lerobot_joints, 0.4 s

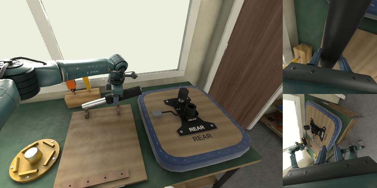R joints 67 97 -58 101 -54 74 30, 405 -418 291, 34 54 -77, -33 -70 -63, 24. L joints 89 31 -100 70 -102 83 -22, 594 244 129, 13 23 -97, -88 -42 -21, 49. Torso joints 416. Base. Head 11 38. Camera 115 17 557, 77 15 -62, 19 -98 0
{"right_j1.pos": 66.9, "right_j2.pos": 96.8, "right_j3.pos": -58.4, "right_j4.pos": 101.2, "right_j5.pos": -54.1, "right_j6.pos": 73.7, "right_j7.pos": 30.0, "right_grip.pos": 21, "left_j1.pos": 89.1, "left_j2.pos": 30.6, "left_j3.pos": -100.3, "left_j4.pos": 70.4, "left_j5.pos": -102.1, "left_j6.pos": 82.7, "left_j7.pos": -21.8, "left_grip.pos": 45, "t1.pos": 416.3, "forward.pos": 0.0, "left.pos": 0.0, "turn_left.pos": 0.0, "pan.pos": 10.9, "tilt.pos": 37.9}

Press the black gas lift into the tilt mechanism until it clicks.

{"right_j1.pos": 66.8, "right_j2.pos": 97.0, "right_j3.pos": -58.6, "right_j4.pos": 101.4, "right_j5.pos": -54.0, "right_j6.pos": 73.4, "right_j7.pos": 29.8, "right_grip.pos": 21, "left_j1.pos": 91.4, "left_j2.pos": 29.4, "left_j3.pos": -92.9, "left_j4.pos": 75.3, "left_j5.pos": -96.3, "left_j6.pos": 78.6, "left_j7.pos": -16.7, "left_grip.pos": 36, "t1.pos": 417.8, "forward.pos": -0.1, "left.pos": 0.2, "turn_left.pos": 0.0, "pan.pos": 11.0, "tilt.pos": 37.9}
